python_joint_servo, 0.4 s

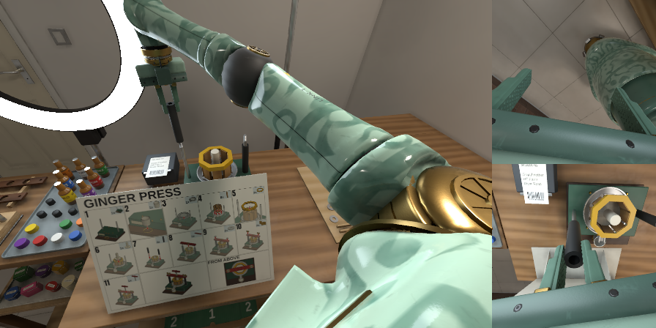R joints 103 18 -74 29 127 -133 81, 634 -286 1167, 0 1 -100, -36 -93 0, 21. L joints -36 64 -18 131 52 -78 71, 154 336 781, -1 0 -100, 0 -100 0, 110. Torso joints 379. Base. Head -45 41. Camera 111 -59 1423, 53 -53 -66, -71 -71 0
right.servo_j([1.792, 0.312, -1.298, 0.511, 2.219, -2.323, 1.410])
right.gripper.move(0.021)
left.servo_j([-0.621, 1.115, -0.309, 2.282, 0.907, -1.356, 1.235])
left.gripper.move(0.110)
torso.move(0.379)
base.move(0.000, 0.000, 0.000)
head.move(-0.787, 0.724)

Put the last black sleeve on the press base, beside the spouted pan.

right.servo_j([1.770, 0.327, -1.296, 0.538, 2.207, -2.302, 1.408])
right.gripper.move(0.000)
